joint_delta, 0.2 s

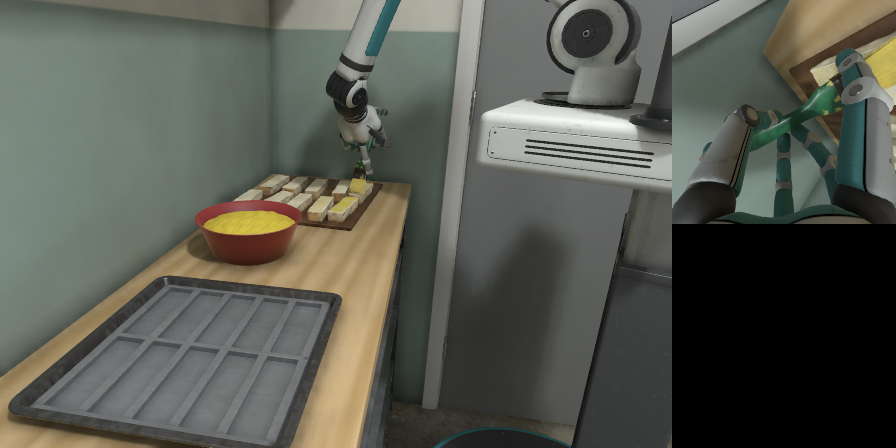R joints 4 40 115 -87 48 58, 571 -225 967, 19 -76 -62, 97 24 0, 18, tips 0 -17 147, 89 -29 145, 11 13 146, -10 14 147, -96 -31 142. Torso joints 764. Base. Camera -24 903 1205, 49 -80 -34, -85 -52 2

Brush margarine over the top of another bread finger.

R524514485481491497496t500530479i501500500m504479491r498476488l500500500 B500500500
